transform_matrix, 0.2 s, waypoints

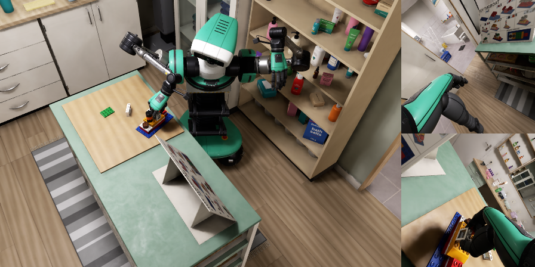R 461 -288 98, -14 -17 -97, 73 -69 1, 16, tips 15 24 124, 15 64 125, 7 45 63, -10 42 56, -22 41 52. L 420 276 275, 1 0 -100, -100 0 -1, 96, tips 15 12 123, 21 -106 124, 4 -106 125, -13 -107 122, -28 -104 102. Base. Camera 1653 -164 1412, -63 5 -78, 6 100 1
right matrix: 0.673 0.726 -0.145 0.461 0.706 -0.688 -0.169 -0.288 -0.222 0.012 -0.975 0.098; gripper: 0.016; thumb: 0.015 0.024 0.124; index: 0.015 0.064 0.125; middle: 0.007 0.045 0.063; ring: -0.010 0.042 0.056; little: -0.022 0.041 0.052
left matrix: 0.002 -1.000 0.007 0.420 -1.000 -0.002 0.004 0.276 -0.004 -0.008 -1.000 0.275; gripper: 0.096; thumb: 0.015 0.012 0.123; index: 0.021 -0.106 0.124; middle: 0.004 -0.106 0.125; ring: -0.013 -0.107 0.122; little: -0.028 -0.104 0.102
base: 0.000 0.000 0.000

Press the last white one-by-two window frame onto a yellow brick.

right matrix: 0.673 0.725 -0.146 0.459 0.705 -0.689 -0.168 -0.291 -0.222 0.010 -0.975 0.099; gripper: 0.001; thumb: 0.017 0.046 0.118; index: 0.019 0.043 0.118; little: -0.021 0.040 0.052
left matrix: 0.002 -1.000 0.006 0.421 -1.000 -0.002 0.005 0.276 -0.005 -0.006 -1.000 0.276
